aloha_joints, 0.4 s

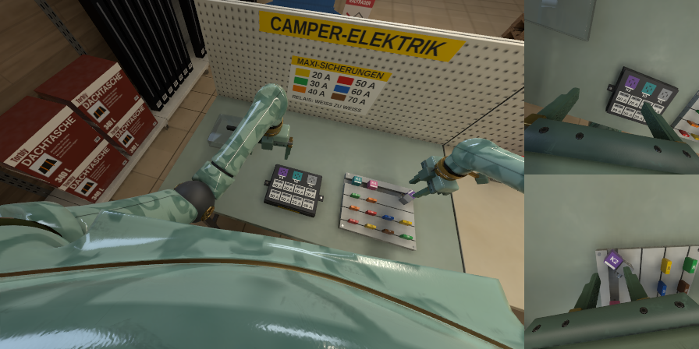R joints 58 56 -89 64 103 -69 116, 439 -473 81, 0 0 -100, -100 -4 0, 42. L joints 30 -8 -26 82 65 -146 88, 443 51 164, 0 0 -100, 0 -100 0, 110. Torso joints 547. Base. Camera 82 11 686, 47 8 -88, 17 -99 0
[0.524, -0.145, -0.458, 1.434, 1.128, -2.543, 1.528, 1.00, 1.015, 0.985, -1.550, 1.125, 1.805, -1.196, 2.017, 0.38, 0.547, 0.000, 0.000, 0.000]

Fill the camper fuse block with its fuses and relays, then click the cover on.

[0.525, -0.145, -0.457, 1.434, 1.129, -2.546, 1.529, 1.00, 1.007, 1.006, -1.554, 1.114, 1.824, -1.173, 1.529, 0.38, 0.546, 0.000, 0.000, 0.000]
